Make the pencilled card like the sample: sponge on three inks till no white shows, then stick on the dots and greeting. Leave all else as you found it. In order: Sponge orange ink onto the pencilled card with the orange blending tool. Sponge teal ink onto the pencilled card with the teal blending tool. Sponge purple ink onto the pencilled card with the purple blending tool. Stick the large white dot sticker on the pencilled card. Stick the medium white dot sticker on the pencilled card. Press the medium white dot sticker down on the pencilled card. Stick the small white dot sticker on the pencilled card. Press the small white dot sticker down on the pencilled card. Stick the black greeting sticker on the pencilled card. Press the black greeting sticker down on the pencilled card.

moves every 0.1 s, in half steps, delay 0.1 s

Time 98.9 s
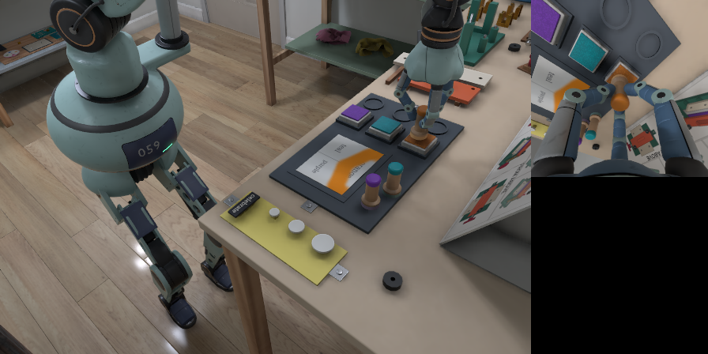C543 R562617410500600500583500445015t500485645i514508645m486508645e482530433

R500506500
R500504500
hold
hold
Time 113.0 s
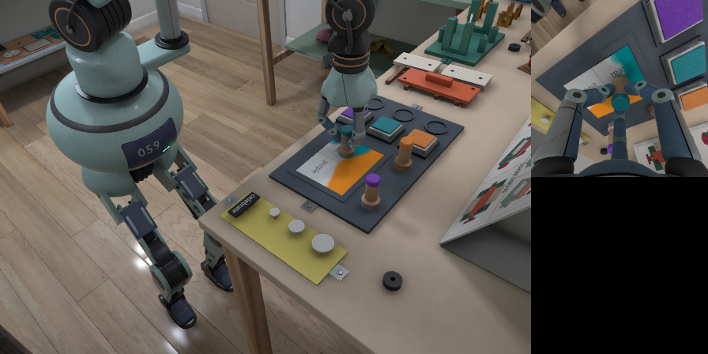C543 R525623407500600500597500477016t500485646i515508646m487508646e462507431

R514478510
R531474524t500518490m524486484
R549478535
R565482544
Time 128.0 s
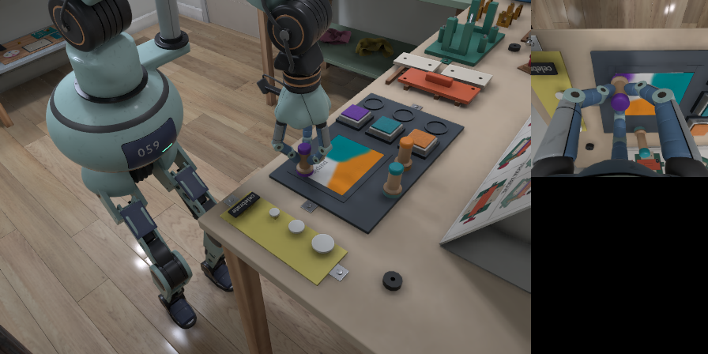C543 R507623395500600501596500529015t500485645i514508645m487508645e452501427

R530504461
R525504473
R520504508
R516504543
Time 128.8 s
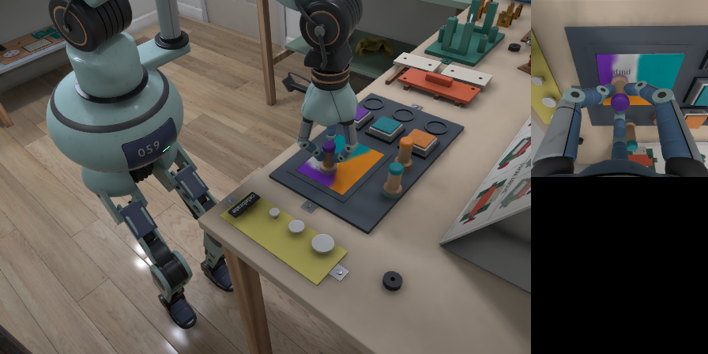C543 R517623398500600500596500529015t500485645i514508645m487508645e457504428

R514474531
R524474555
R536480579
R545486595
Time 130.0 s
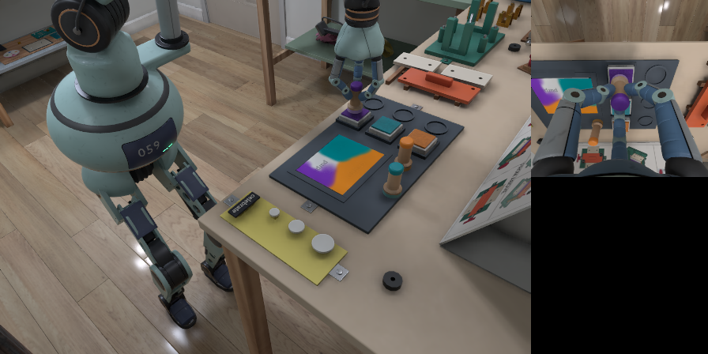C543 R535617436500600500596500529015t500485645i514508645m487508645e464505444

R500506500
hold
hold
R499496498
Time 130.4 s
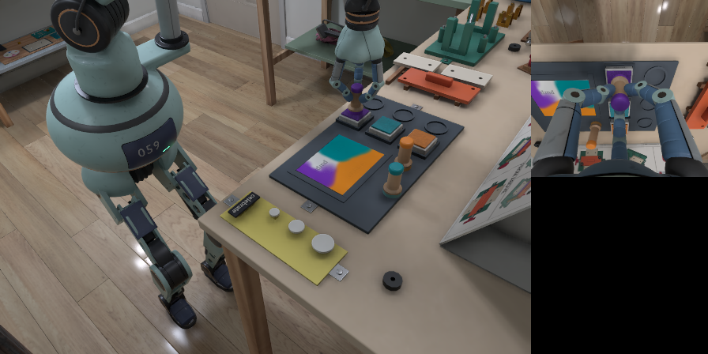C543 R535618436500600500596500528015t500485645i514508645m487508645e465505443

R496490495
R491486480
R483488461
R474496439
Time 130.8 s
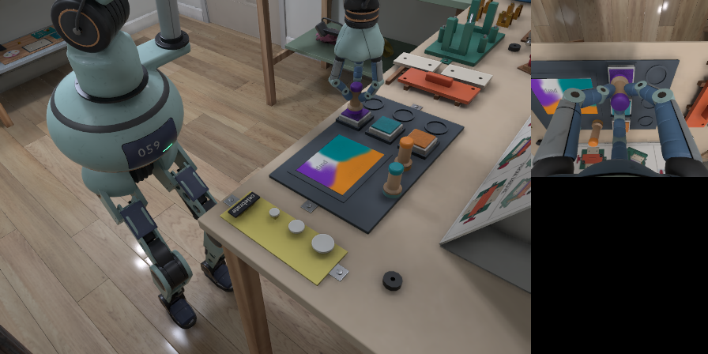C543 R535616434500600500596500529015t500485645i514508645m487508645e463504443

R467502424
R463504417
R462504415
R464506419
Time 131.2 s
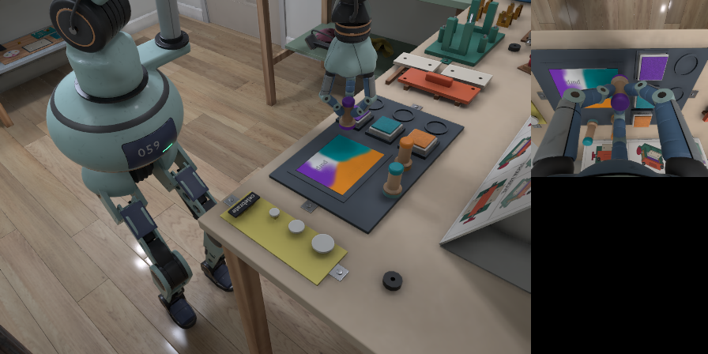C543 R528616419500600501596500529015t500485645i514508645m487508645e459502437

R467508424
R474512439
R481518454
R489520472
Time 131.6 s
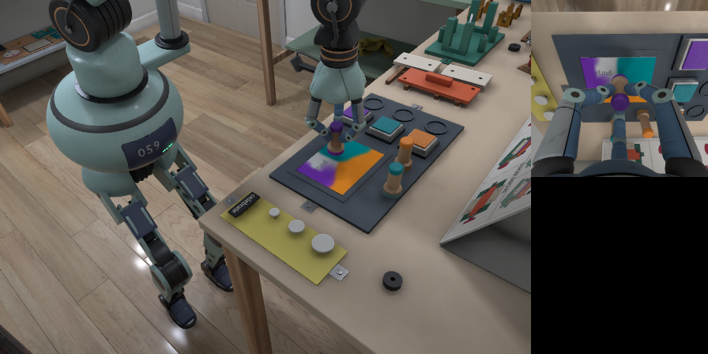C543 R520618403500600501596500529015t500485645i514508645m487508645e457503431

R494522489
R499518498
R500512500
R502506508
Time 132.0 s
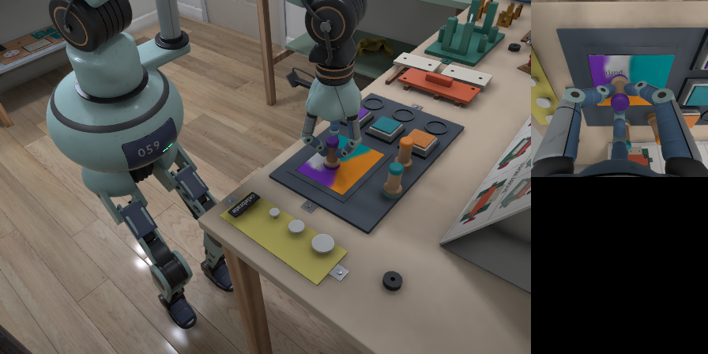C543 R519623399500600501596500529015t500485645i514508645m487508645e458505428

R504504518
R489504525
R471504528
R463504535
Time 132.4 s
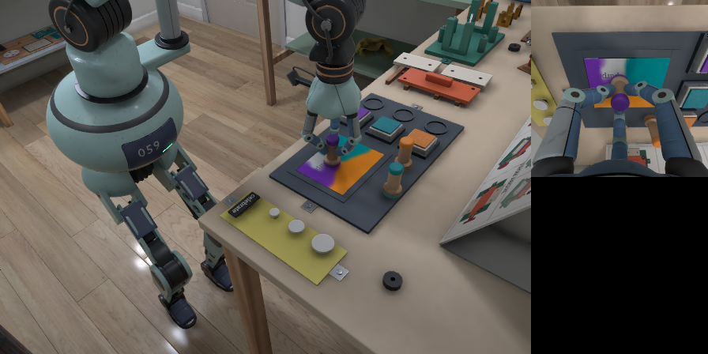C543 R518623402500600500596500529015t500485645i514508645m487508645e457504429

R463504537
R465504509
R469504476
R490504457
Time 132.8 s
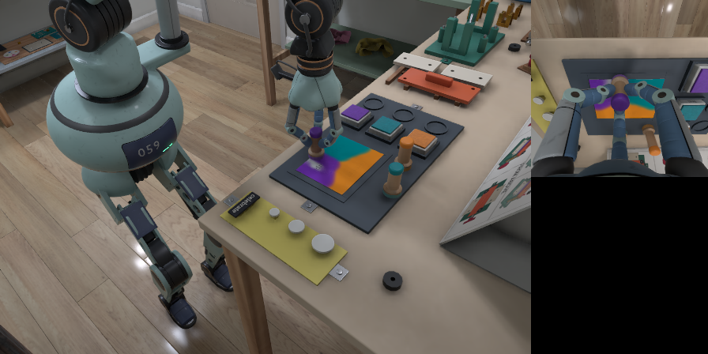C543 R511623407500600500596500529015t500485645i514508645m487508645e453500432

R516504451
R533504460
R539504471t501522487m529485479
R531504478
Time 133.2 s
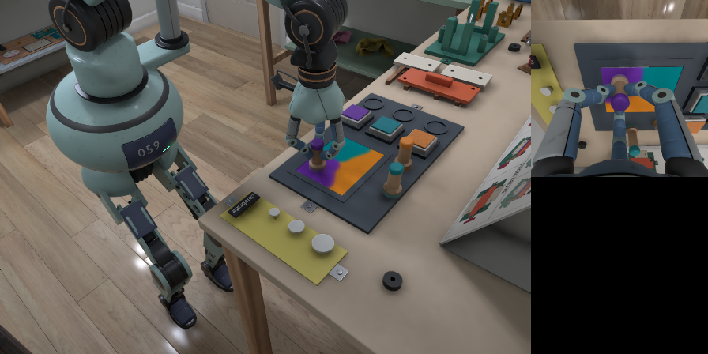C543 R513623398500600501596500529015t500485645i514508645m487508645e455503428

R521502479
R510494484
R507484489
R518474477
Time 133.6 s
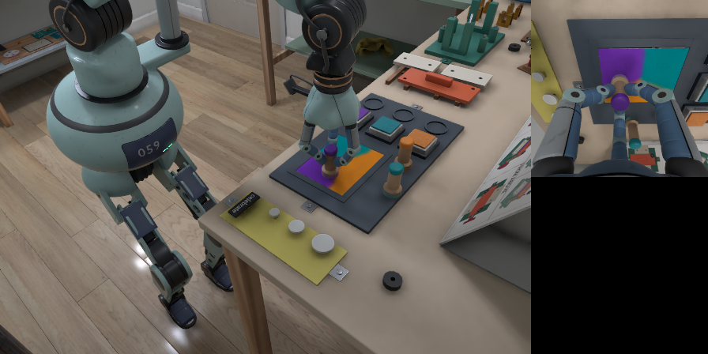C543 R517622394500600501596500529015t500485645i514508645m487508645e457506426

R535474457
R546482441
R551490435
R546500439
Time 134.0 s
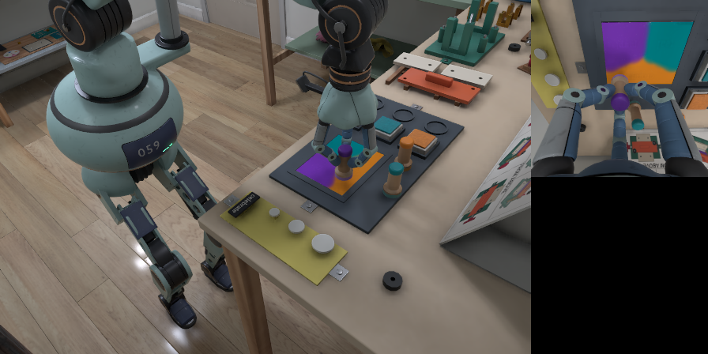C543 R524617385500600501596500528015t500485645i514508645m487508645e460509423

R537512450
R524524469
R511530488
R503526497
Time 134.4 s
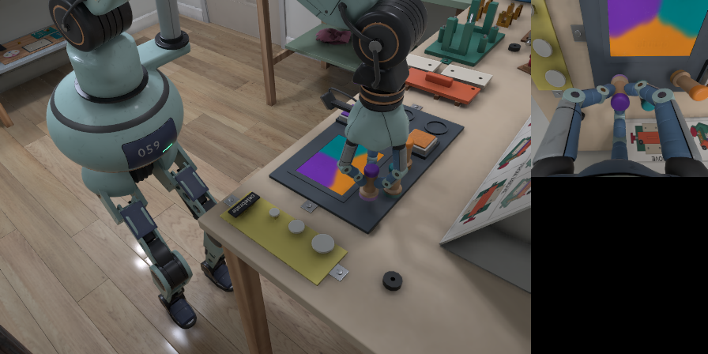C543 R532620374500600501596500529015t500485645i514508645m487508645e466520417

R500516500
R500508500
R500502500
hold
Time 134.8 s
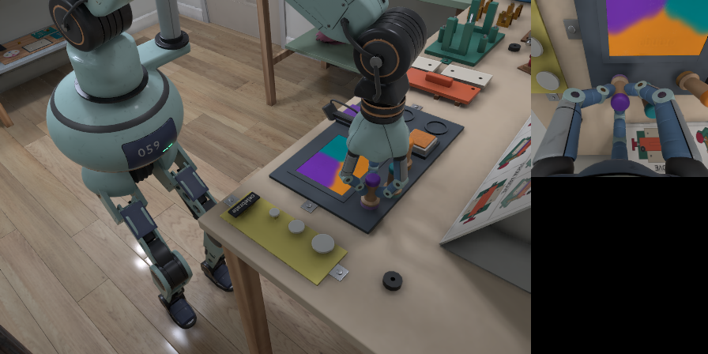C543 R532624374500600500596500529015t500485645i514508645m487508645e467521416

hold
Rt500512494i483491490m516491491
Rt500499500i499500500m501500500
Rt500498500i502501500m498501500
Rt500496500i503502500m497502500
Rt500492500i507504500m493504500
Rt500490501i508505501m491505501
Rt500493501i506504501m493504501
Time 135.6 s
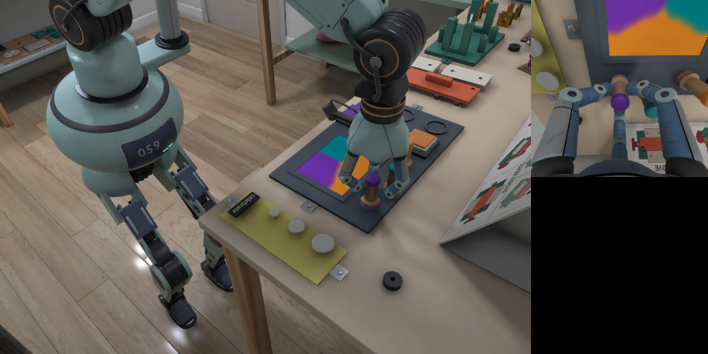C543 R532624374500600500596500529024t500480645i518510645m483510645e467521416

Ri503502501
Rt500499501
hold
hold
R500488500t500497500i503502500m497502500
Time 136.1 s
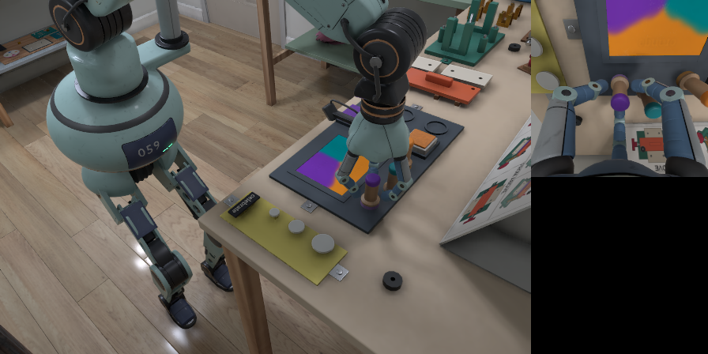C543 R532624374500600500596500529039t500473647i524514646m477514646e467521416

R500474500
R499456503t500497500
R497444509
R493444536
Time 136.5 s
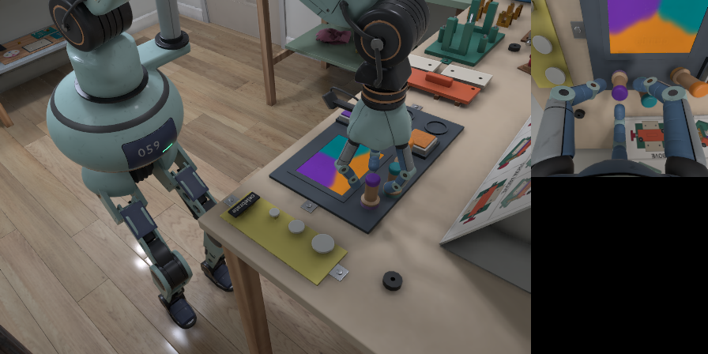C543 R532616374500600500596500528045t500470647i526515647m474515646e466519417

R487450563
R481462578
R481472579
R486484561
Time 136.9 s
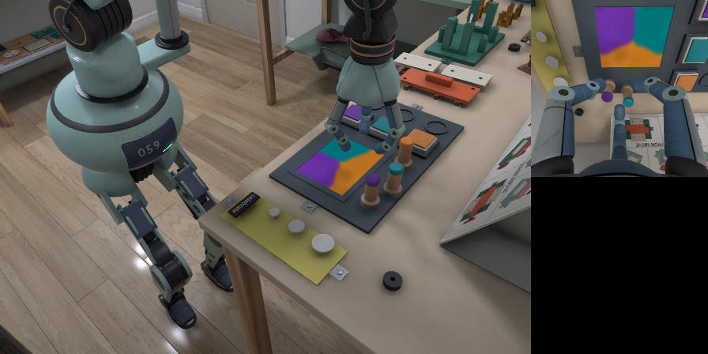C543 R529607388500600500596500528045t500470647i527516647m474516646e460508425

R491490538
R497496516
R499500504
hold
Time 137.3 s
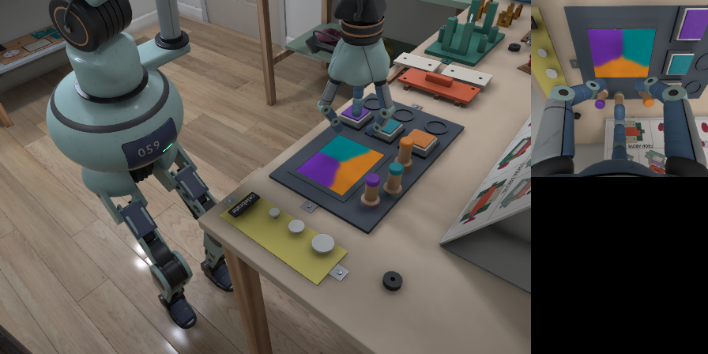C543 R527605395500600500596500529045t500470647i527516647m474516646e457504429

hold
R498502492t500501500i499499500m501499500
R493508483
R487516466
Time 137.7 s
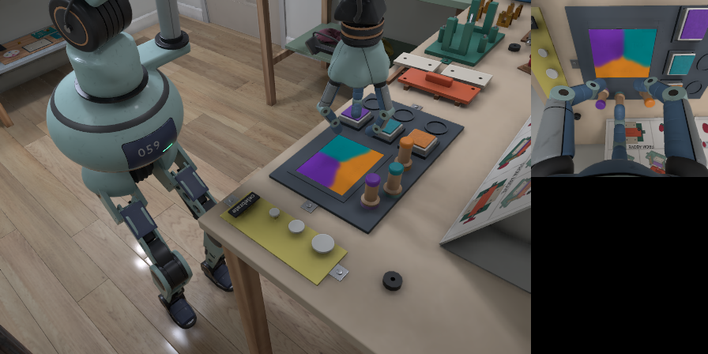C543 R527605394500600500596500529045t500470647i526515647m474515646e457504429

R482522451
R475528435
R471532423
R470534419
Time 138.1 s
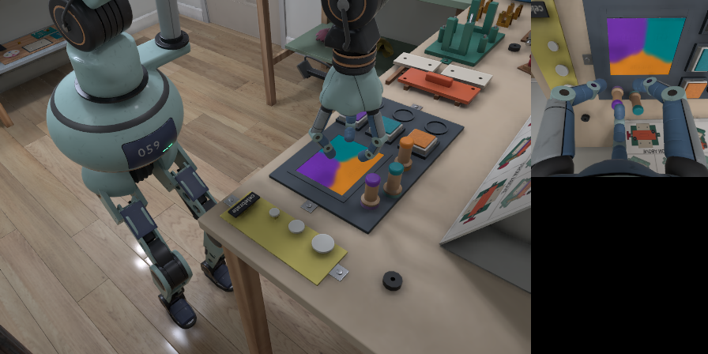C543 R522611383500600501596500529043t500471647i526515646m475515646e457506424

R467536418
R467536418
R468536420
R474530431
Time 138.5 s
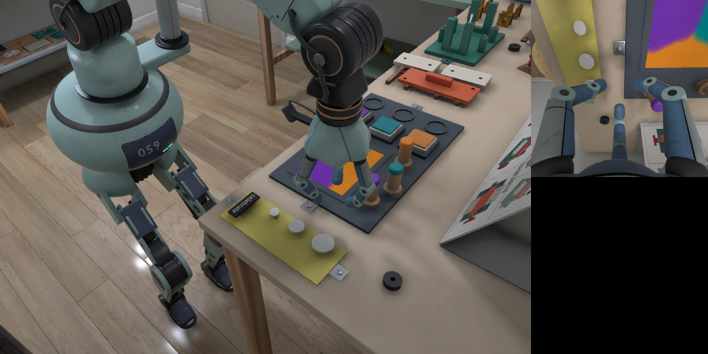C543 R515618364500600501596500529043t500471647i526515646m475515646e457512415

R480524445
R487516464
R491510480498498501500
R494504489
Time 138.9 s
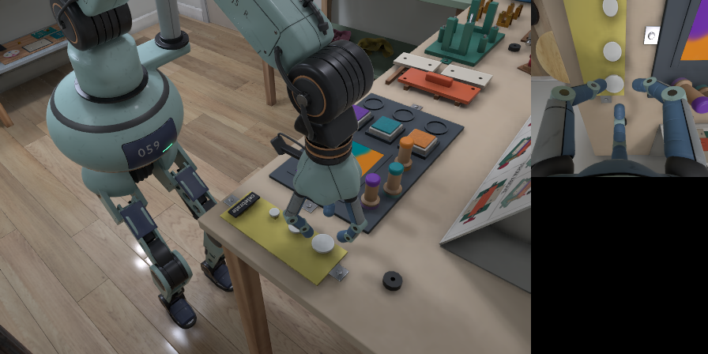C543 R511623354500600501596500529043t500471647i526515646m475515646e457518408

hold
hold
hold
R499510498
R497520497
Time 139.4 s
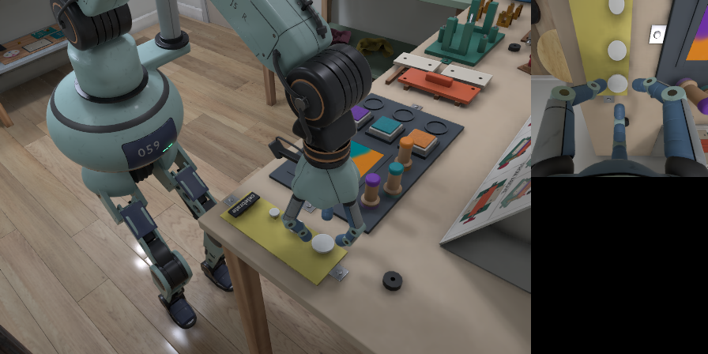C543 R510624353500600500596500529043t500471647i526515646m475515646e457519407

R497528497
R497530499
R499522498
R499512498
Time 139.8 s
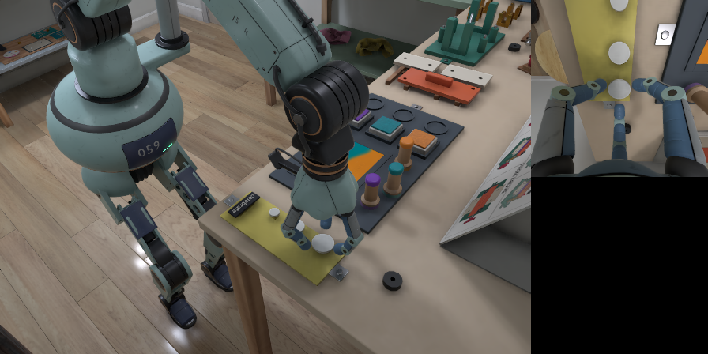C543 R510629353500600500596500529043t500471647i526515646m475515646e458521406

R500506500
hold
Rt500505500i496498500m504498500
hold
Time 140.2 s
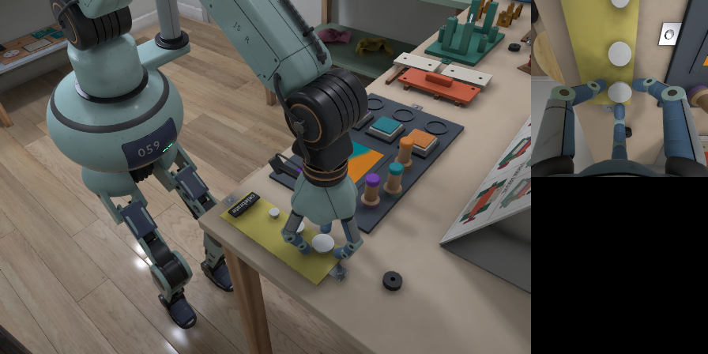C543 R510631352500600500596500529043t500471647i526515646m475515646e458522405

Rt500505500i496498500m504498500
Rt500504500i496498500m504498500
Rt500501500i499499500m501500500
hold
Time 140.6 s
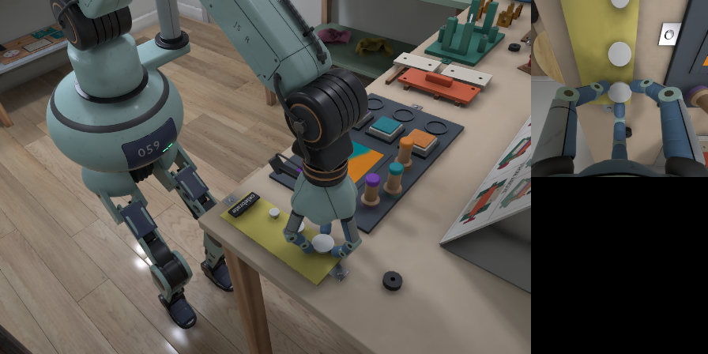C543 R510631352500600500596500529034t500475647i522513647m479513646e458522405

hold
R501500502t500502499i498499499m501499499
R501500504
R501500504m501499500
